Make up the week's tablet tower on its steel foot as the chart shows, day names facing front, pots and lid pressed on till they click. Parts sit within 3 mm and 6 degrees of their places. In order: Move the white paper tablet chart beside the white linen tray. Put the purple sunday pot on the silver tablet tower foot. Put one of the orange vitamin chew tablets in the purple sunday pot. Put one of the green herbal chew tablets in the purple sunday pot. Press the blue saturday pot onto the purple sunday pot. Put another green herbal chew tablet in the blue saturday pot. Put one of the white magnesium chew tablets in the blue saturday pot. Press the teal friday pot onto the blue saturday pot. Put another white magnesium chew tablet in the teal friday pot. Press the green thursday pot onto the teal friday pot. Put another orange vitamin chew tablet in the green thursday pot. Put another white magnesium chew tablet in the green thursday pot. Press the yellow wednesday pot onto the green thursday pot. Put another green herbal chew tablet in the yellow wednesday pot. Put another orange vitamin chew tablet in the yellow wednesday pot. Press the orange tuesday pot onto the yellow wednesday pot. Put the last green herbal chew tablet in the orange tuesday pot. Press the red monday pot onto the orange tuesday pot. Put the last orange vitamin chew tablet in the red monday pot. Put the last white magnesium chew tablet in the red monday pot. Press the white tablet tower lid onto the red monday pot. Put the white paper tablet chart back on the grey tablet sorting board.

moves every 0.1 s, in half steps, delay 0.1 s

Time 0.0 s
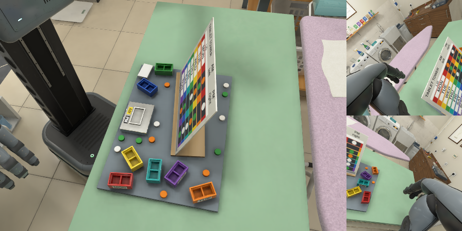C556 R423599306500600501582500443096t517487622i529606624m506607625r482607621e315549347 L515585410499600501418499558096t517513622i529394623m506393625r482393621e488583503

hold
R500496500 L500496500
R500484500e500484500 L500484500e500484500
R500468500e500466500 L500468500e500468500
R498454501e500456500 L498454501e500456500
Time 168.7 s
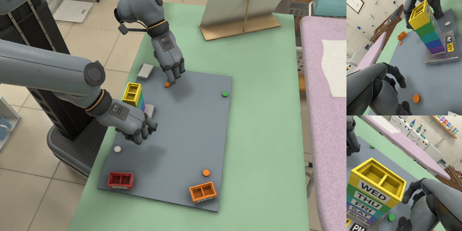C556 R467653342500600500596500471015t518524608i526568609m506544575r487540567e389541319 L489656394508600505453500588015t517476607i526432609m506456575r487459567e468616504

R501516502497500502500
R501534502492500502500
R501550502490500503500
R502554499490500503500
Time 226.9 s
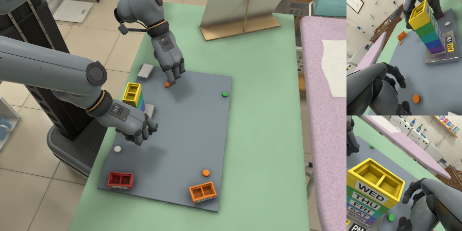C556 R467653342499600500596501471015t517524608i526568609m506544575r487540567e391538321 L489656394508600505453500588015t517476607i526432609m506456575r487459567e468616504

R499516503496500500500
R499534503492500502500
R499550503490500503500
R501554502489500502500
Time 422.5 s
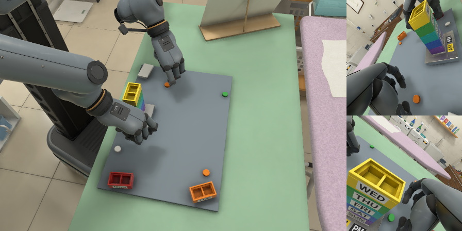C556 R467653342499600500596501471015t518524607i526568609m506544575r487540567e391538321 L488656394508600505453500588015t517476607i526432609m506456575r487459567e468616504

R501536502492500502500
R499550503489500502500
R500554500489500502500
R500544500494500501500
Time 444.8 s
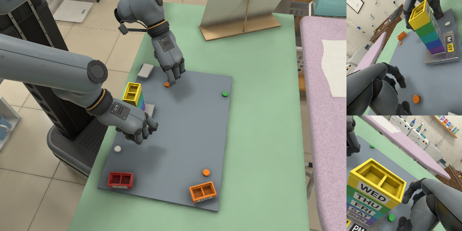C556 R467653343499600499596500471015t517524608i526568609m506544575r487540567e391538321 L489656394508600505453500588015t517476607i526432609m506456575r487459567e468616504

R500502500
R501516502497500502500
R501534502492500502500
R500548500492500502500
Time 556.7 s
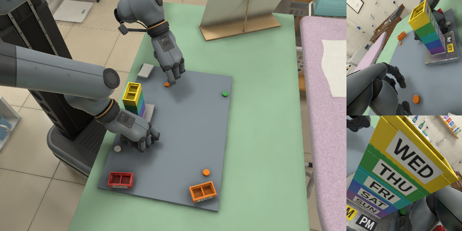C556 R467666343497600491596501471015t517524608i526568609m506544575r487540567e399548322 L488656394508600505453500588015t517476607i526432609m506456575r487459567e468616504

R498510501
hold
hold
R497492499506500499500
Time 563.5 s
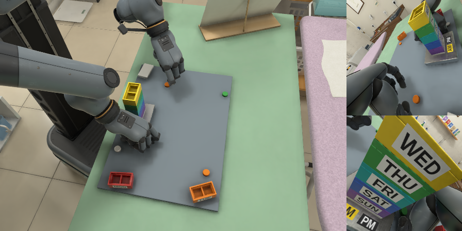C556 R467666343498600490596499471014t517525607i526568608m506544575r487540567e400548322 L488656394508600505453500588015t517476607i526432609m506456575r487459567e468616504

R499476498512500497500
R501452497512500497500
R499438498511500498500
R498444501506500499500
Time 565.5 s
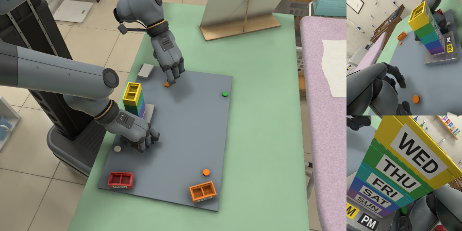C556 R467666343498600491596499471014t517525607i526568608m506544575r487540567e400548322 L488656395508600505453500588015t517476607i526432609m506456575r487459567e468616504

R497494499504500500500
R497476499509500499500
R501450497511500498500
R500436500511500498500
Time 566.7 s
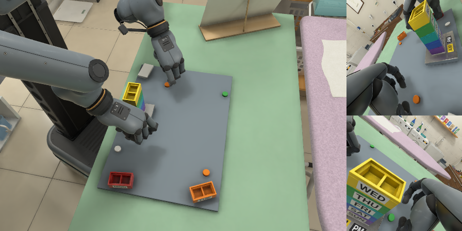C556 R467653343499600499596500471015t517524608i526568609m506544575r487540567e393537322 L488656394508600505453500588015t517476607i526432609m506456575r487459567e468616504

R500550500490500503500
R500554500490500503500
R500544500494500501500e526532505
R499530503496500500500
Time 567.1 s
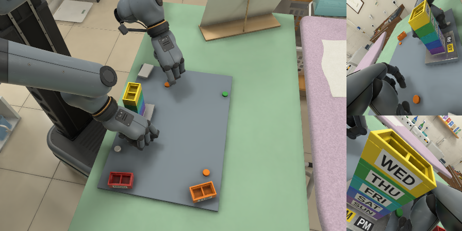C556 R467664343497600493596501471015t517524608i526568609m506544575r487540567e398544322 L489656394508600505453500588015t517476607i526432609m506456575r487459567e468616504

R498518501
R498514501
hold
hold
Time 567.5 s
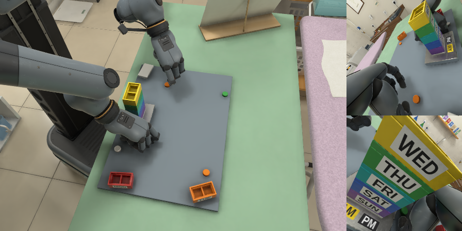C556 R467666343497600492596500471014t517525607i526568608m506544575r487540567e400548322 L488656395508600505453500588015t517476607i526432609m506456575r487459567e468616504

hold
R499494498504500500500
R499476498508500498500
R501450497510500497500
R499436498510500497500
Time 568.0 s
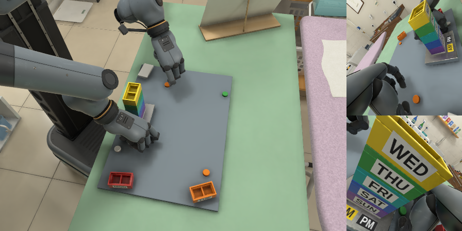C556 R467665343498600495596500471015t517524608i526568609m506544575r487540567e398546322 L489656394508600505453500588015t517476607i526432609m506456575r487459567e468616504

R498446501
R498464501
R500482500
hold
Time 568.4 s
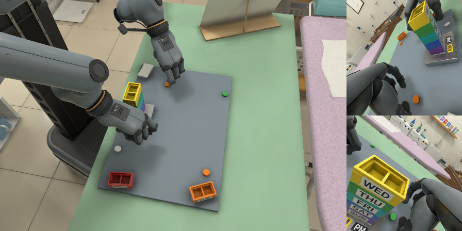C556 R467653343500600499596500471015t517524608i526568609m506544575r487540567e393538321 L488656394508600505453500588015t517476607i526432609m506456575r487459567e468616504

hold
hold
R500516500498500501500
R501534502494500501500
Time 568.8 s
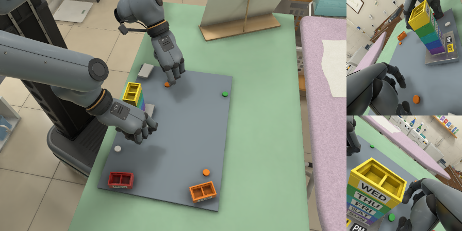C556 R467653343500600499596500471015t517524608i526568609m506544575r487540567e393537322 L488656394508600505453500588015t517476607i526432609m506456575r487459567e468616504

R501550502490500503500
R502554499490500503500
R502544499494500501500
R498530501496500500500
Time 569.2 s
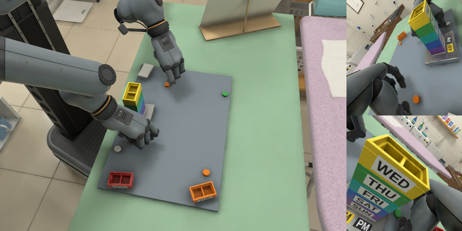C556 R467662343497600494596501471015t517524608i526568609m506544575r487540567e398544322 L488656394508600505453500588015t517476607i526432609m506456575r487459567e468616504

R498518501
R500512500
R498510501
hold
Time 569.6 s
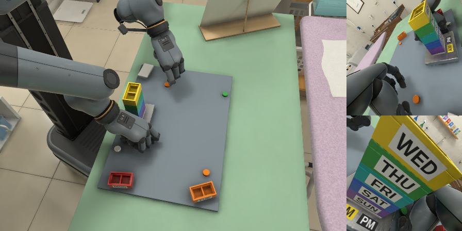C556 R467666343498600492596500471014t517525607i526568609m506544575r487540567e400548322 L488656394508600505453500588015t517476607i526432609m506456575r487459567e468616504

hold
R497494499504500500500
R497476499509500499500e485474497
R501450497510500497500e478456499
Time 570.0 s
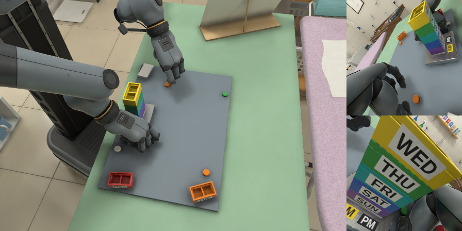C556 R467666343498600493596500471015t517525608i526568609m506544575r487540567e399548322 L488656394508600505453500588015t517476607i526432609m506456575r487459567e468616504

R500436500510500497500
R498446501506500499500
R500464500
R500482500
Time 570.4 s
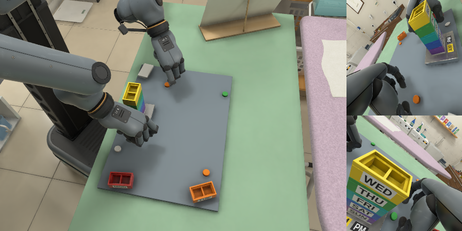C556 R467655343500600499596500471015t517524608i526568609m506544575r487540567e394539322 L488656394508600505453500588015t517476607i526432609m506456575r487459567e468616504

hold
hold
hold
R500516500496500500500
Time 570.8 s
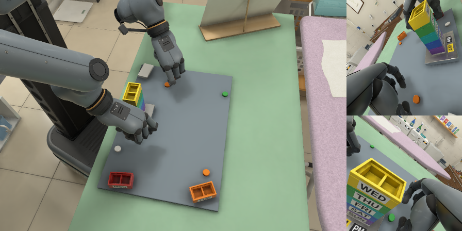C556 R467653343499600499596500471015t517524608i526568609m506544575r487540567e393537322 L488656394508600505453500588015t517476607i526432609m506456575r487459567e468616504

R501534502492500502500
R501550502492500502500
R502554499492500502500
R500544500492500502500
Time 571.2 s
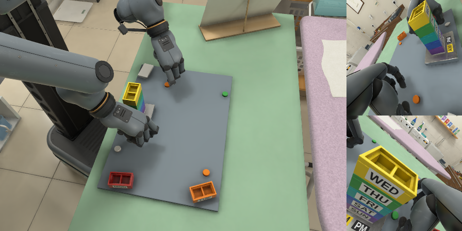C556 R467659343498600495596500471015t517524608i526568609m506544575r487540567e397542322 L488656394508600505453500588015t517476607i526432609m506456575r487459567e468616504

R498530501
R500520500497500499500
R500514500
hold
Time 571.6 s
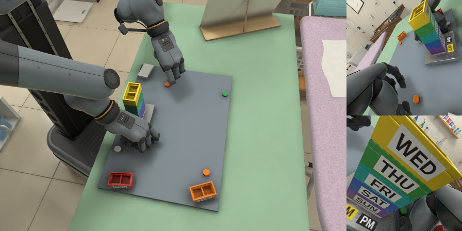C556 R467666342497600491596500471014t517525608i526568609m506544575r487540567e400548322 L488656394508600505453500588015t517476607i526432609m506456575r487459567e468616504

hold
hold
R498494501504500500500
R499476498511500498500
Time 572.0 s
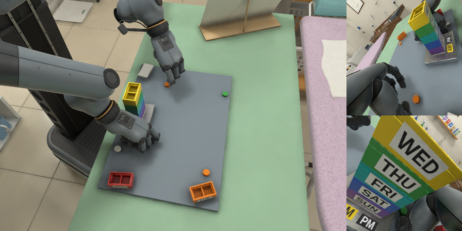C556 R467667342498600491596500471014t517525607i526568608m506544575r487540567e400548322 L488656394508600505453500588015t517476607i526432609m506456575r487459567e468616504

R501452497512500497500
R499436498511500498500
R497444499506500499500e467466496
R500462500e471482494
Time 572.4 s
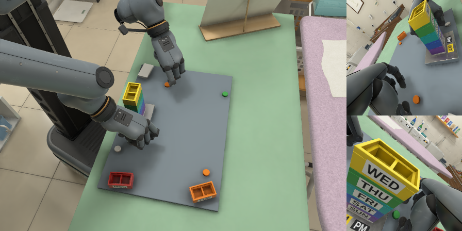C556 R467658342499600499596501471015t517524608i526568609m506544575r487540567e395541321 L488656394508600505453500588015t517476607i526432609m506456575r487459567e468616504

R502482499e490492499
hold
hold
hold
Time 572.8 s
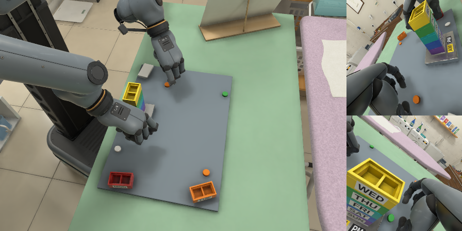C556 R467653342499600500596501471015t517524608i526568609m506544575r487540567e392538321 L488656394508600505453500588015t517476607i526432609m506456575r487459567e468616504

R499516503496500500500
R498536504492500502500
R498550504490500503500
R501552502489500502500
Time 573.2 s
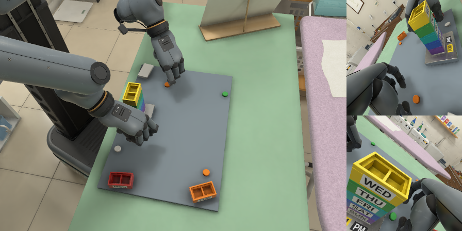C556 R467657343498600497596501471015t517524608i526568609m506544575r487540567e394541321 L488656394508600505453500588015t517476607i526432609m506456575r487459567e468616504

R499544503
R498530501496500500500
R499518498
R498514501
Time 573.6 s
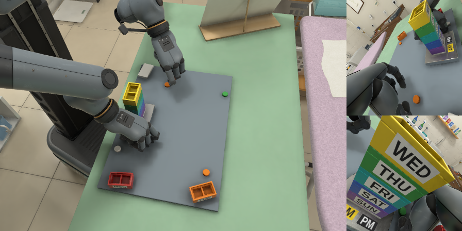C556 R467666343497600492596500471015t517524608i526568609m506544575r487540567e398549321 L488656394508600505453500588015t517476607i526432609m506456575r487459567e468616504

R498510501
hold
hold
R497494499504500500500
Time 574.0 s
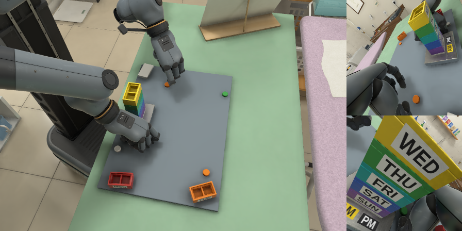C556 R467667343498600491596499471014t517525607i526568608m506544575r487540567e398550321 L488656394508600505453500588015t517476607i526432609m506456575r487459567e468616504

R497476499511500498500
R499452498512500497500
R499438498510500497500
R500444500506500499500
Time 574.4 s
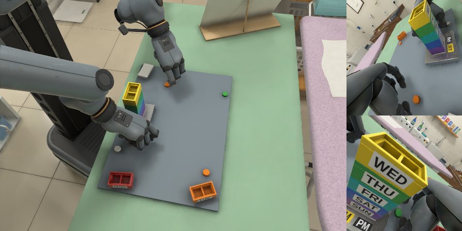C556 R467660343499600498596500471015t517524608i526568609m506544575r487540567e394546320 L489656394508600505453500588015t517476607i526432609m506456575r487459567e468616504

R501462502
R501482502e501480506
hold
hold
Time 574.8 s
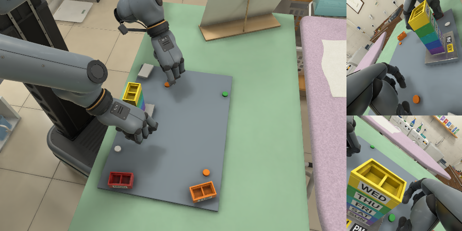C556 R467653343499600500596500471015t517524608i526568609m506544575r487540567e391539321 L488656394508600505453500588015t517476607i526432609m506456575r487459567e468616504

hold
R500516500496500500500
R500534500492500502500
R500550500490500503500
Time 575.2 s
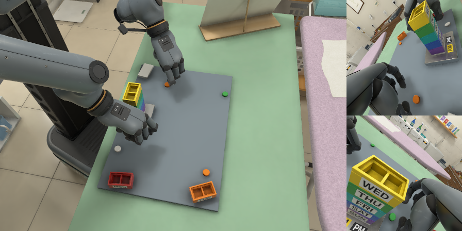C556 R467655343499600498596500471015t517524608i526568609m506544575r487540567e392539321 L488656394508600505453500588015t517476607i526432609m506456575r487459567e468616504

R502554499489500502500
R500544500491500501500
R498528501
R498518501497500499500
